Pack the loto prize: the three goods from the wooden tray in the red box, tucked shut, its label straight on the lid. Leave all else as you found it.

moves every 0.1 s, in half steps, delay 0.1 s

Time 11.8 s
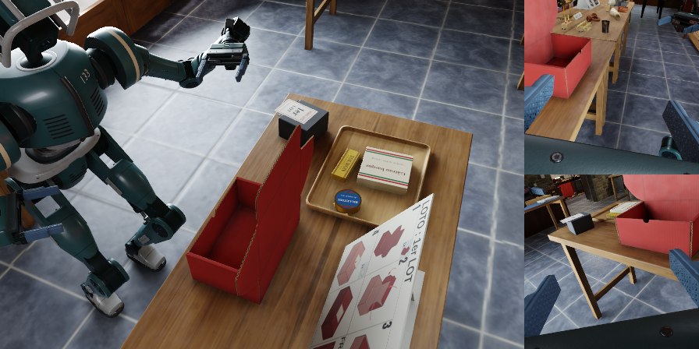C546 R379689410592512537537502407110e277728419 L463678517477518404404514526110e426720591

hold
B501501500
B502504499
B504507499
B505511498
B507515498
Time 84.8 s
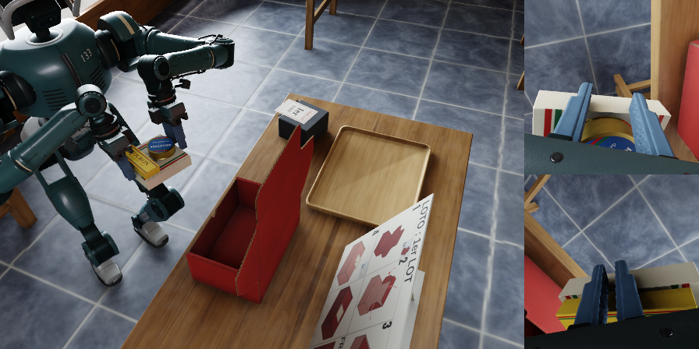C546 R410699443520597486437523574009e339678418 L436700471513597480569476432038e461672545

B501493504
B501493503
B501495503
B501497502
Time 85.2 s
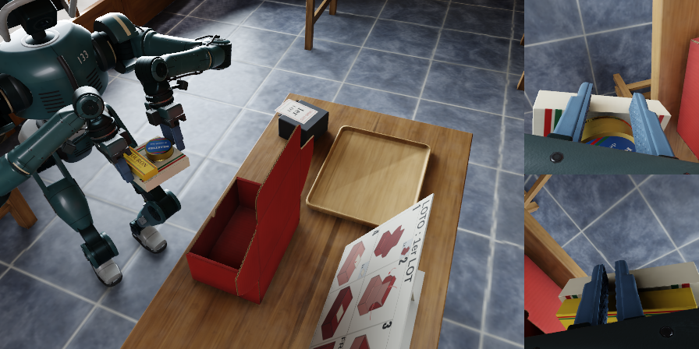C546 R409699442520597487436523573009e339678415 L435700470514597480570476432038e459672544

hold
B500498501
B500496502
B501493503
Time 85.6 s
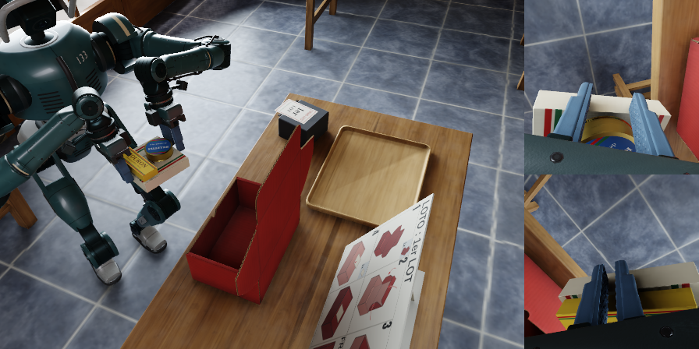C546 R409699441520597487436523573009e339678415 L435700469514597480570476433038e459672544

B501493503
B501495503
B502497503
B507495506
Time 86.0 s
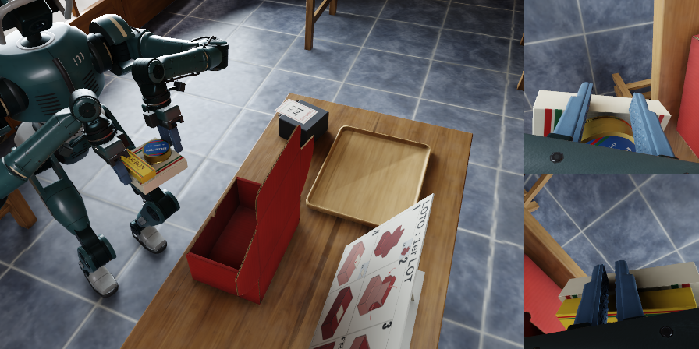C546 R409699440520597487435523572009e339678413 L434700468514597480571476433038e457672543

B515490513
B525484521
B534478529
B541473535
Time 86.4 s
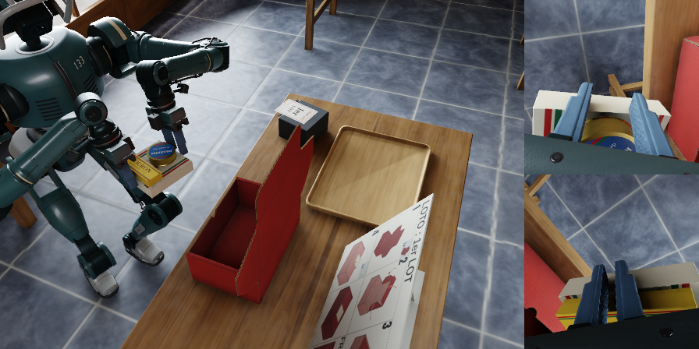C546 R416699434521597488431524569009e348678403 L440700463515597481574476437038e459672539

B547469540
B551467544
B554466546
B555466547
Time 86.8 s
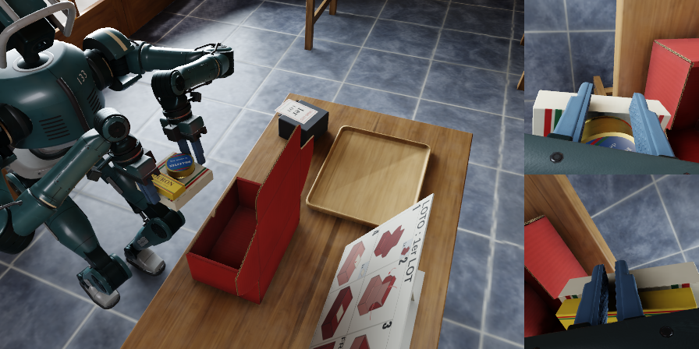C546 R434699421522597491423523560009e370678381 L454700453517597483581476447038e464672530

B553466545
B550468543
B545471538
B539475534
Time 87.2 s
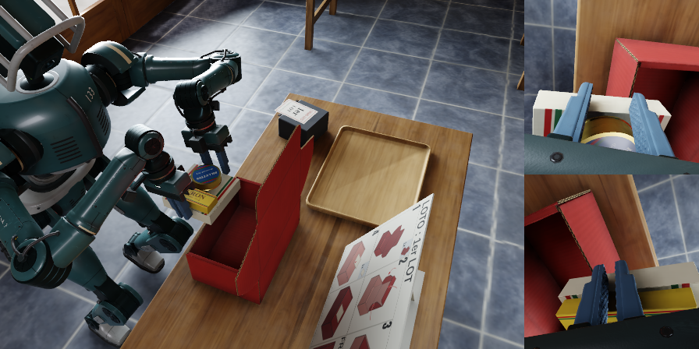C546 R453699410523597494416523550009e395678363 L469700444519597485587476458038e469672522

B530480527
B522486519
B513492511
hold
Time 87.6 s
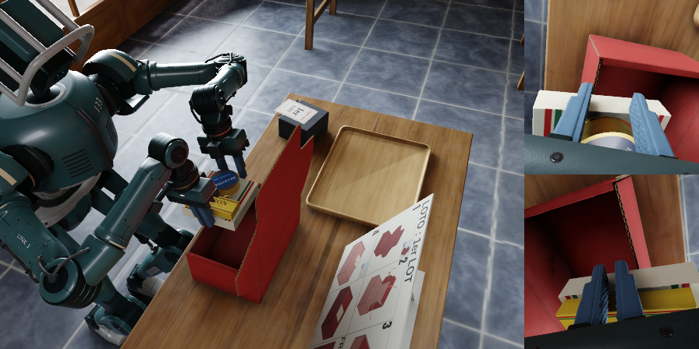C546 R464700405523597495413523544009e408678355 L478700441520597486590476463038e472672519

hold
hold
hold
hold
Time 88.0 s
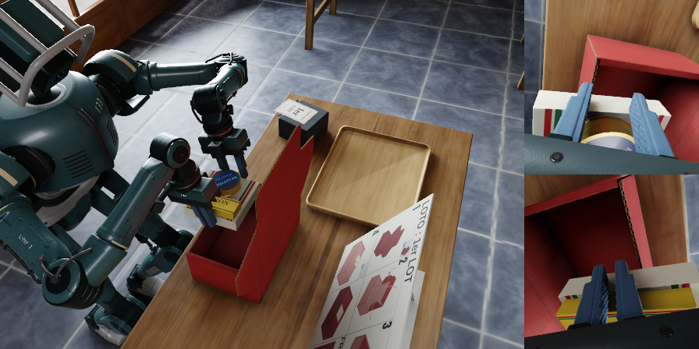C546 R463699406524597495413523544009e408678355 L477700441520597486590476463038e472672519

hold
R521496507e500494500 L504498467
R538498490e494478492 L522498452
R556498474 L542500435
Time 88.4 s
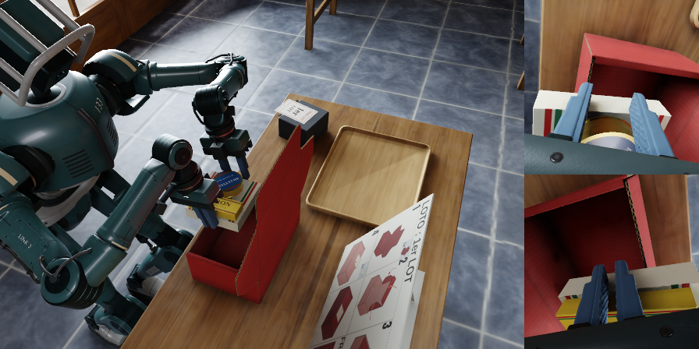C546 R467700403524597495413523544009e407676354 L480700438520597486590476463038e473672517

R566500467 L552502427
R569508464 L555510425
R562522471507498496500 L548524432
R541548490 L526550450
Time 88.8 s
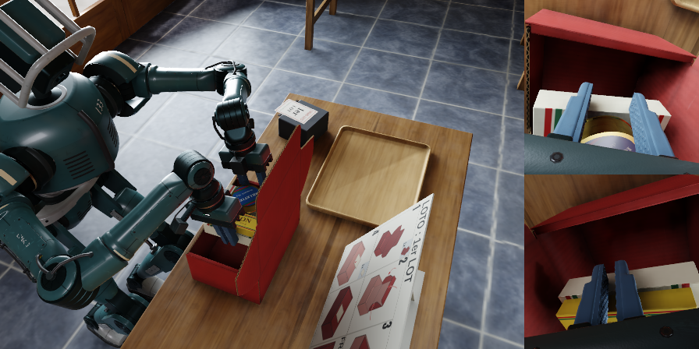C546 R479703392523597495414523545009e407675354 L493703427519597486590477463038e472673506

R520572508 L505572469
R507586518 L493586479
R507584521e489556500 L493584482
R506570523e493548504 L491570483
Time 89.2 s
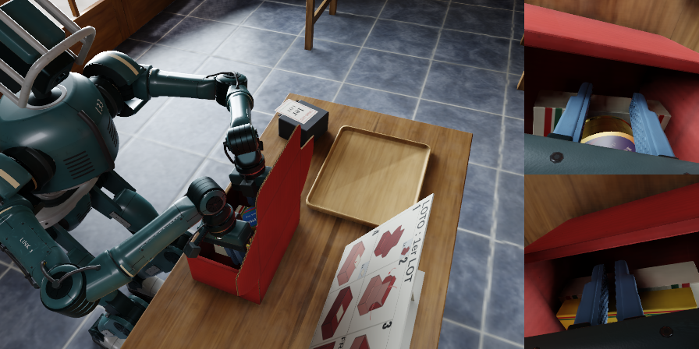C546 R481720390524597495414523545009e406684354 L495720426520597486590476463038e472681506

R504554521e493540504 L490554482493504501500
R504540521e493528501 L490540482
R506528520 L491528483
R503512514 L494516494
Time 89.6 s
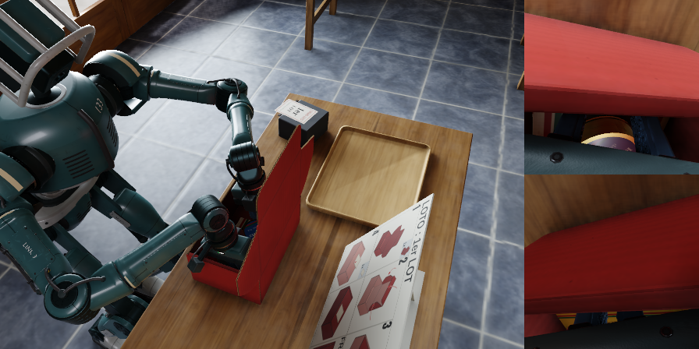C546 R481730390524597495414524545009e404690354 L495730426520597486589476462038e471685507

R500506508 L499508504
R497506503 L500500506
R494504497
R496502493
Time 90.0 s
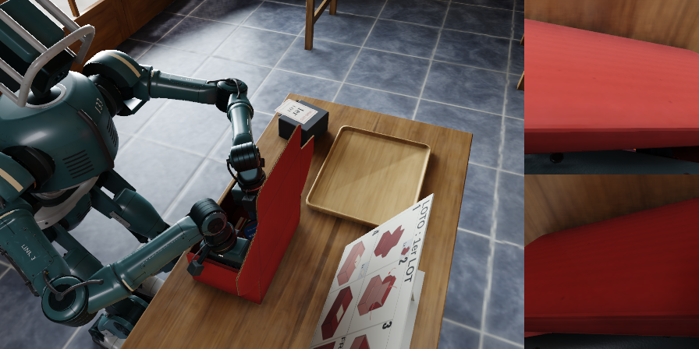C546 R480730390525597498414523545009e403690353 L494731426519597483589476462038e471686509

hold
hold
L501500501
hold
hold
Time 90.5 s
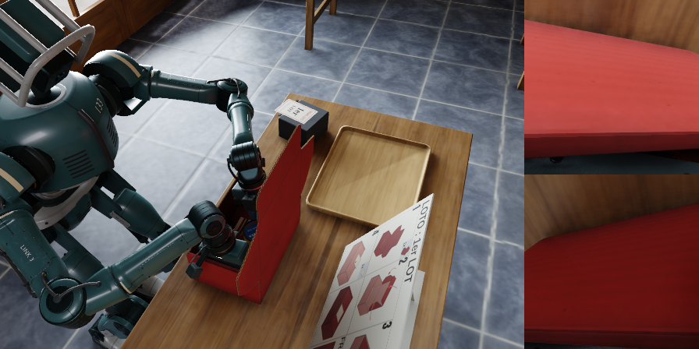C546 R480730390525597499414523545009e402691352 L495731426519597483589476462038e471686510

R500478500 L500480500
R500454500 L500456500
R501424501 L500426500
R500408500500500500521 L500410500500502500492
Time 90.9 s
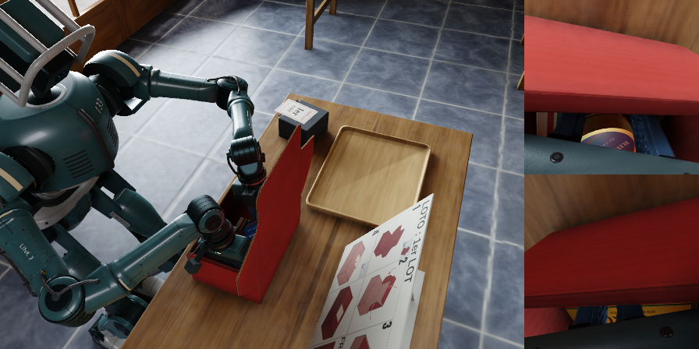C546 R480722390525597499414523545009e404687352 L495723427519597483589476462038e472682509

R500392497499496499500 L501394501500504500500
R497390492497488497500 L504392507500510497500
R498408476491470494500 L516406518501528490500
R498430459486450492500 L529426531504546484500
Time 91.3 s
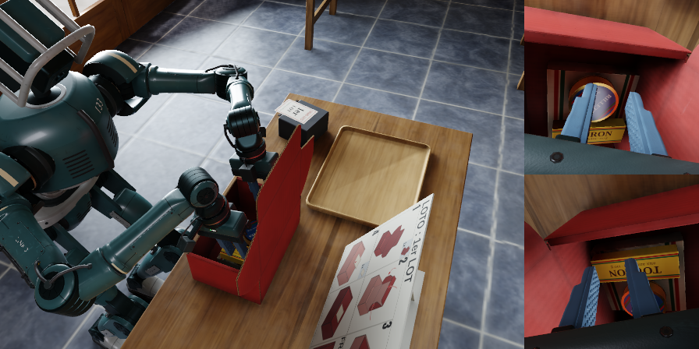C546 R480701387528596499410527535030e405676352 L496701428520596481584473453030e473672509

R498448453482440490500 L534444536507558482500
R497454455480438489500 L533450535505560480500
R497458458479438490500 L531454534507562479500
R497460460479438493500 L529458531508562480500
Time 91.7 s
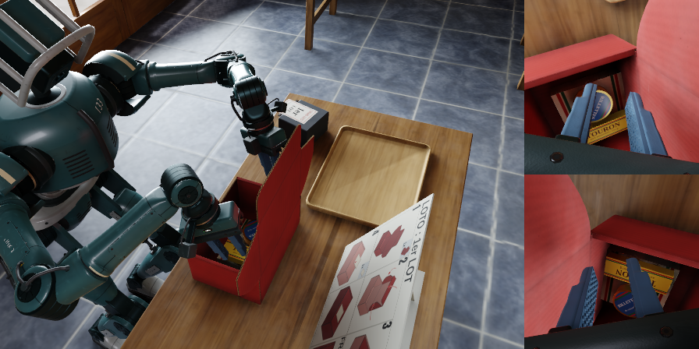C546 R479690378536593500407536490030e399671347 L503690435524594475553466422030e472667516

R500464463479438493500 L529464528510562482500
R500466466479438493500 L527466527508560480500
R498468467477438495500 L526468525510560479500
R498468470476438493500 L524468524510562479500
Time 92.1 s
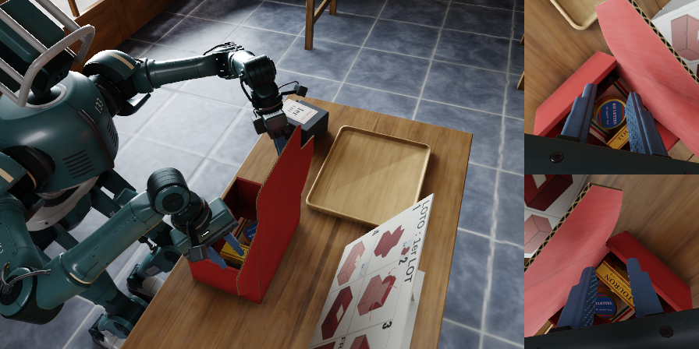C546 R479683371540592503424535445030e396668344 L509683441525592470510467406030e472665521

R500472472476438493500 L524472521511562480500
R500476472477438495500 L523474520511562480500
R503476475477438495500 L521478518510560479500
R501478476477438495500 L521478515510560479500
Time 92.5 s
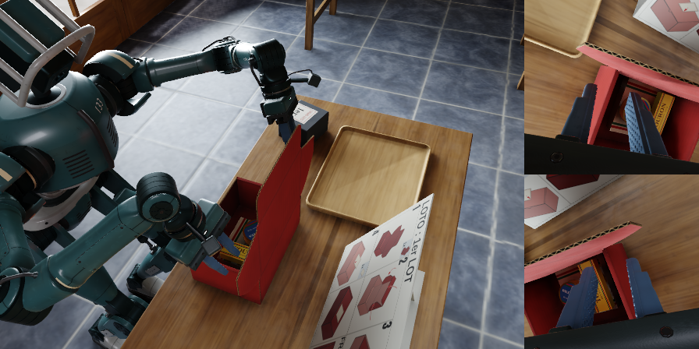C546 R479678365542590506457526413030e393666343 L514678445524591466464476410030e471663524

R503480477477438495500 L520480514510562479500
R503482477477438495500 L518482513511562480500
R504484479479438493500 L518484513510560479500
R505484480477438492500 L518486510508562480500
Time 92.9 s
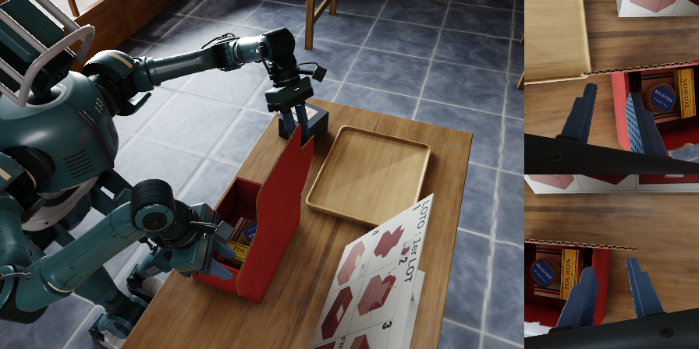C546 R479674360543590511501512401030e393664343 L518674448522590462426490433030e471661524

R505486480477438492500 L520488508508562480500
R507488482477438492500 L518488507508562480500
R507490482480438492500 L517490506507562479500
R508492483480436492500 L516492504507562479500
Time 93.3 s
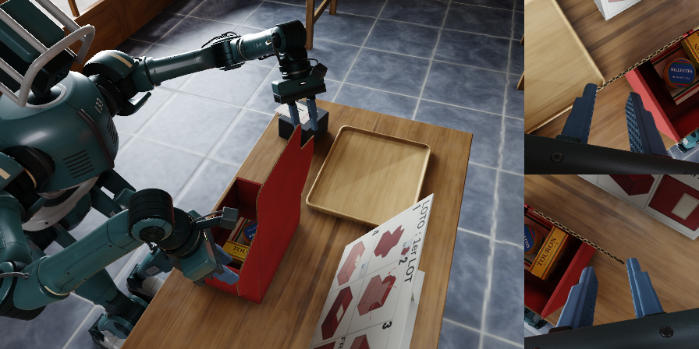C546 R481671356542589517544496410030e394662344 L521671449516589458404504472030e471660523

R508494483480436492500 L516494504507562479500
R508496483479438490500 L516494501505562480500
R510496484482440490500 L514496500504558482500
R508496486484444490500 L514498500504554482500
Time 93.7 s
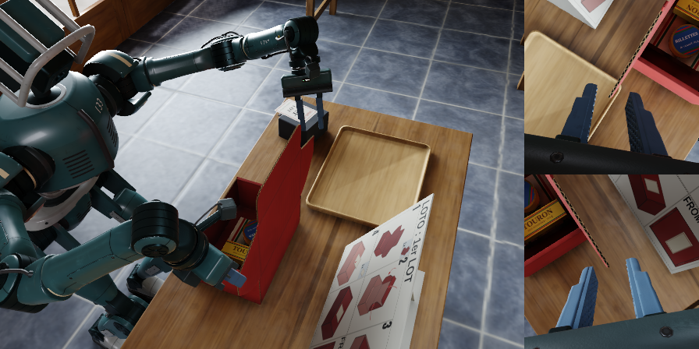C546 R483670353539589523578482440030e397660346 L525670450510589456403518515030e471658519

R507498490486454492500 L511498500503544483500
R506500491490468493500 L508498500501532490500
R504500496494484497500 L503500500500516494500
hold
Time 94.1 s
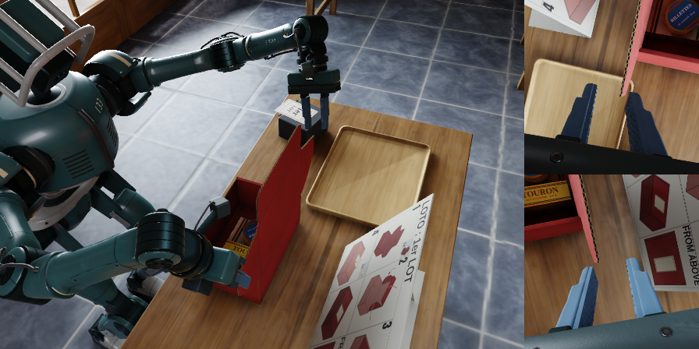C546 R484670351537589527589474462030e399658348 L526670450506589454411526538030e471657516

hold
hold
R499516513 L493518496
R502532527 L487536490
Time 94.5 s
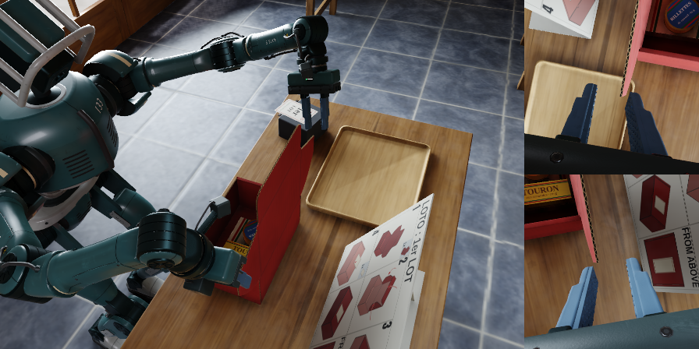C546 R484671352537589526589474462030e399659348 L526671450507589454411526538030e471658517

R503546534 L486550486
R503548534500500500470 L486552486501500501470
R499542527 L484542490
R493528518 L483526497
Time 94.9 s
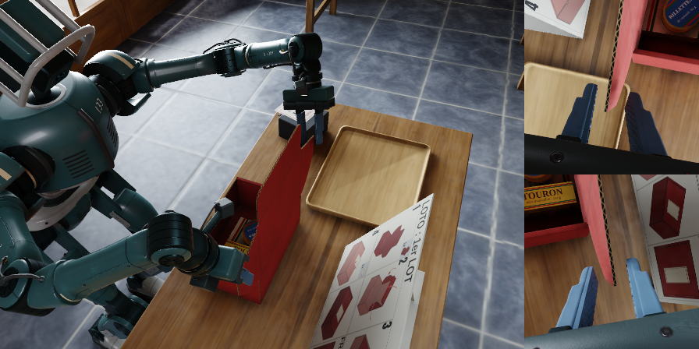C546 R484680359537589526589474462022e397666345 L523681447506589455411526538020e472665520

R486516511 L482512504
R482508510 L479506507
R482506510 L480506506
R480502511501502499500 L477502506497498500500
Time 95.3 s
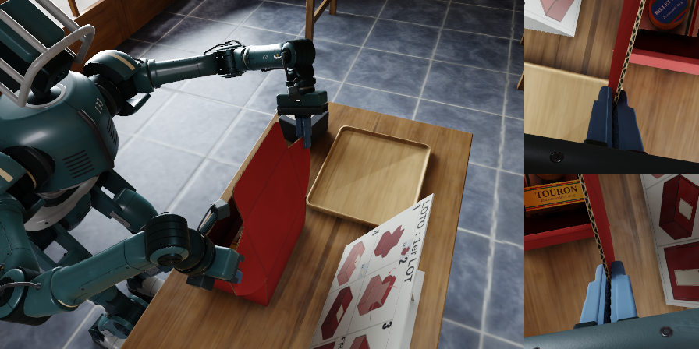C546 R481683361537589526589474461002e394668343 L519683448507589455411526538002e471667525

R479502513504508499500 L476502507496490501500
R482504513506516497500 L477504506494480503500
R480506514510528496500 L476506504492470506500
R479508519511536494500 L472508503489462506500
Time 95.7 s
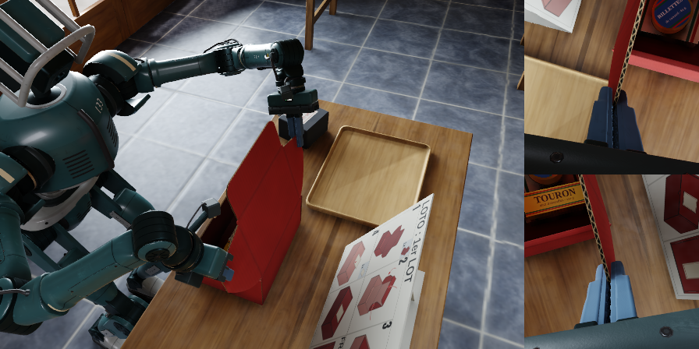C546 R477683363542588523582474450002e388671339 L514684450513587453407526524002e470670532

R478508523513542496500 L469508500489456506500
R479508524513542496500 L467508499489456509500
R479508527513542496500 L467508496489456509500
R480508528511542494500 L469508495489456506500
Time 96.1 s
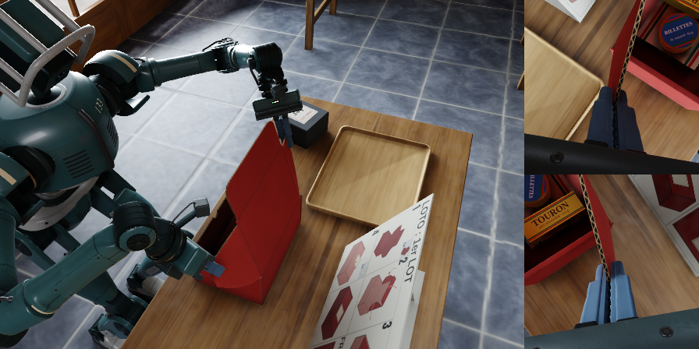C546 R472685366551585515561477424002e382674336 L508685451525584452403524491002e468672539

R485508530513542493500 L469508492489456506500
R488506530511542494500 L472508489490456507500
R489506531511542494500 L473506487490456507500
R490506533511542494500 L473506485490456507500
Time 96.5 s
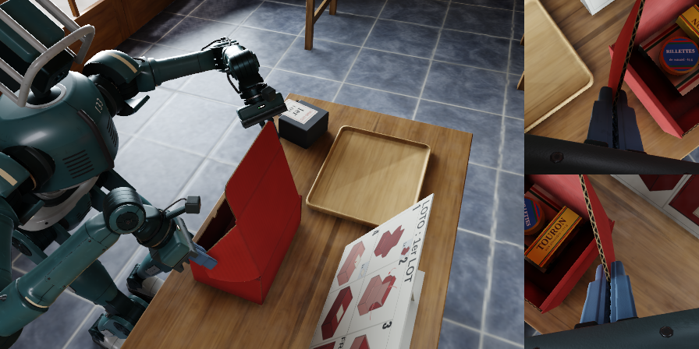C546 R469686372557582504533482407002e380675335 L502687449538581455411519459002e467673541

R495506534511542494500 L474506483490456507500
R497506534511542494500 L476506482490456507500
R499506535511542494500 L477506480490456507500
R502504535511542494500 L477506478490456507500
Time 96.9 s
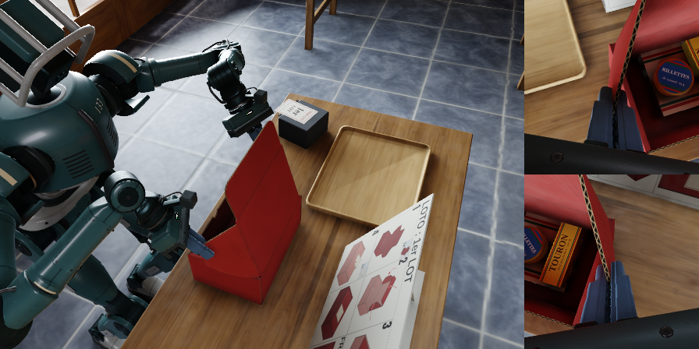C546 R468687378559580492501489401002e384674337 L497687446548579462428511432002e469672536

R503504537510542493500 L480506475489456506500
R506506534510544490500 L481506473489456506500e512488450
R507506535508542489500 L481508473486456503500
R506512534507540484500 L483512475484458499500
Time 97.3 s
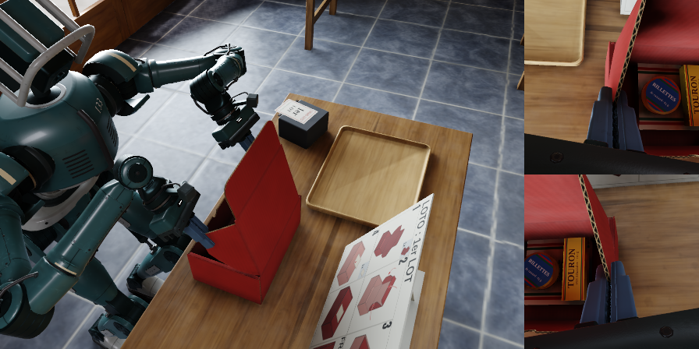C546 R468688384558579479469498405002e393674342 L493688441556578472452503412002e471671526

R499522530500530475500 L480522483483468486500
R490532524493518468500 L480534495483482475500
R485540516486504461500 L480542503483494466500
R482542510481496462500 L483542509487502465500
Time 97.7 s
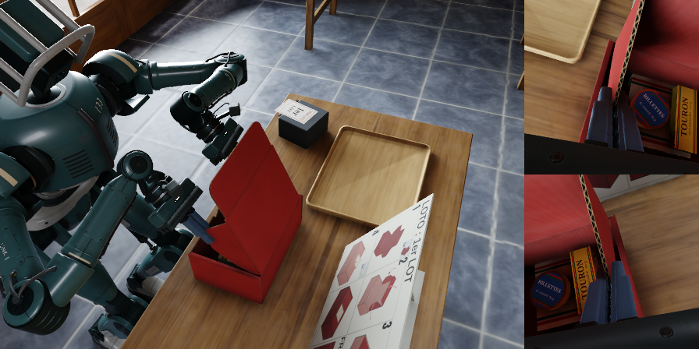C546 R467694389570563467454504411002e394679343 L489694439573562472467496406002e472676524

R483536506483492469500 L486536509491506469500
R487528504487494479500 L490528507496506479500
R494516503491496489500 L494516503499504490500
hold
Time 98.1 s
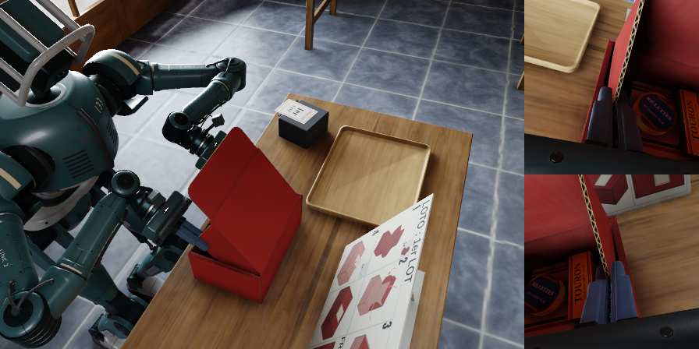C546 R464699389580547464457503410002e390685341 L487700441582546467464497407002e470681528

hold
hold
R501502501499498501516
hold
R500500500
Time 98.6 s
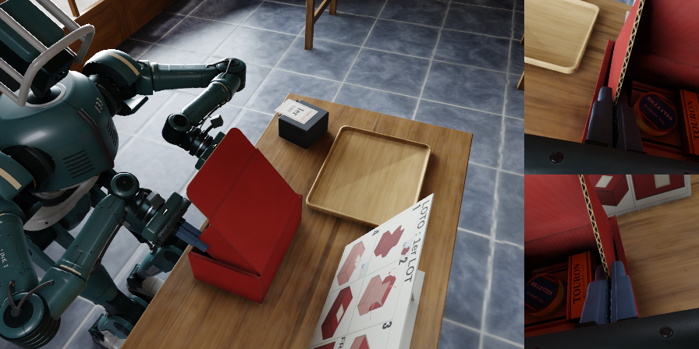C546 R464700390580547464458502409011e390685341 L487700441582546467464497407002e470681528

hold
hold
hold
R494496503501500501500
R482488507504500507500e504476499
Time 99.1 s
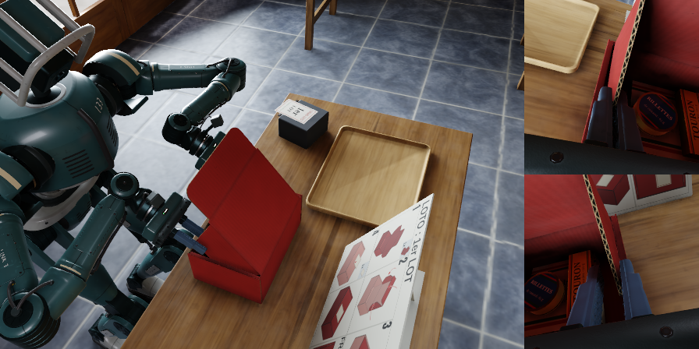C546 R464699390580547464458502409018e390685341 L487700441582547467464497407002e470681528

R469480514507500515500e507452496
R458474517510502524500e510432499
R455472520512500525500e510438501
R462478516509500520500e503452503
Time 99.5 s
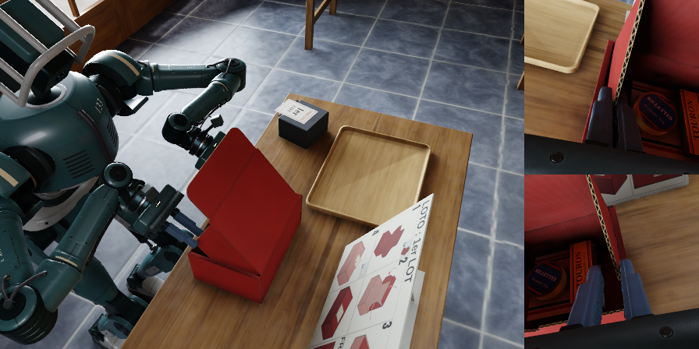C546 R457695393574559467458502409018e391673341 L487700441582547467464497407002e471681528

R472482500506500514500e489460494
R477482478e467466485
R474472452501502501537
R467464428
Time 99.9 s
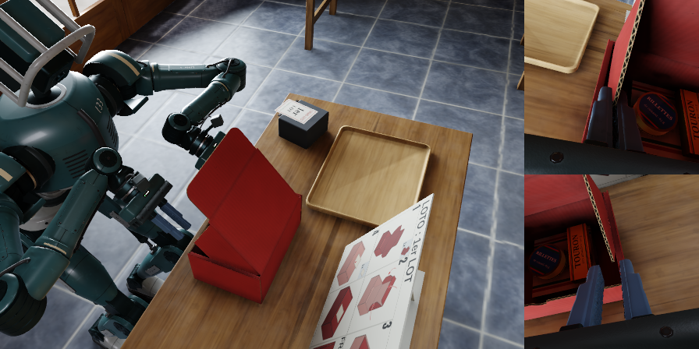C546 R451691391569566469458502409018e385667338 L487700441582547467464497407002e471681528

R478448422513508496500
R508430432531518491500
R542416454542526488500
R562410477549530487500
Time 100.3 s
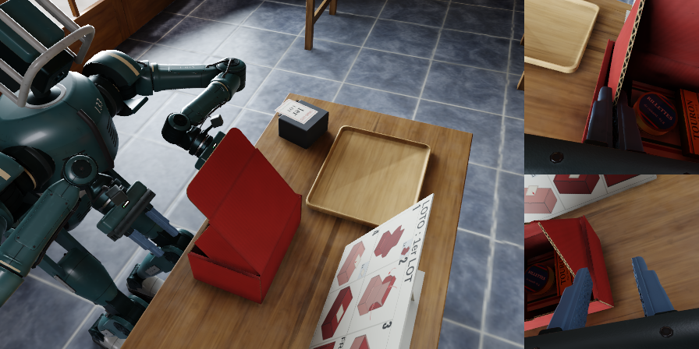C546 R449678377569567473450516415050e372665333 L486700441582547467464497407002e471681528

R569412501554534488500e554470522
R571416522555534487500e567466532
R572424543554534488500e577464542
R571436559555534490500e580468550
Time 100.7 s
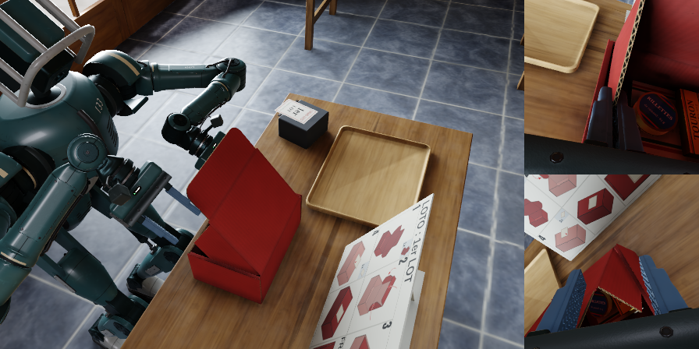C546 R464661378570570483436549441055e385658339 L486700441582547467464497407002e471681528

R568450573555536492500
R564466586555534492500
R550486589549532493500
R532506582542526494500
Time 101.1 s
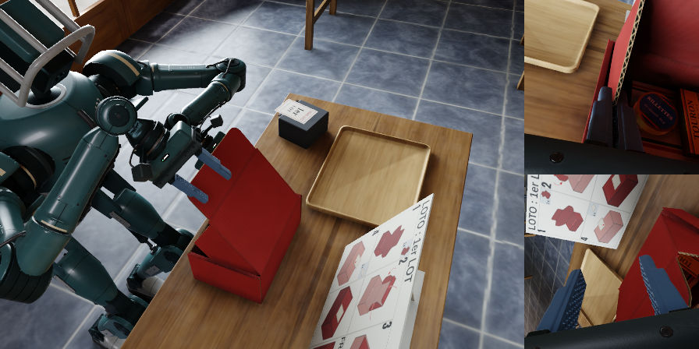C546 R477651394570571493429568482055e401654351 L486700441582547467464498407002e471681528

R506522562528518497500
R481534540514508497500
R463540526504502499500
R461546517
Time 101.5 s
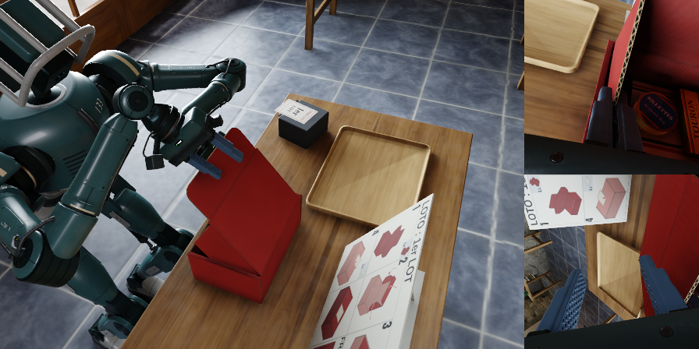C546 R477656406571570497430571503055e404658353 L486700441582547467464498407002e471681528

R466550514
R477558509
R492566503
R508570497
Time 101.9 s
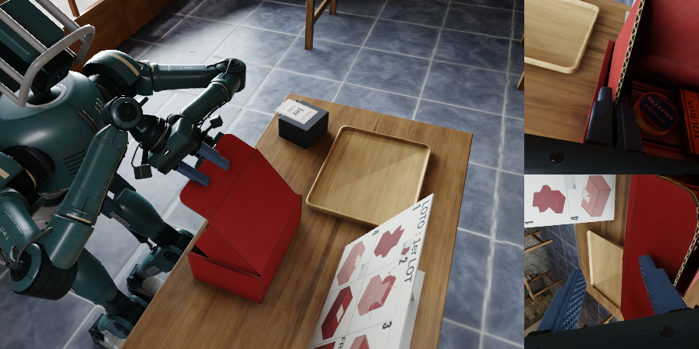C546 R471665409571570498430571503055e402663350 L486700441582546467464497407002e471682528

R521562490
R528552488
R525534488
R515520493
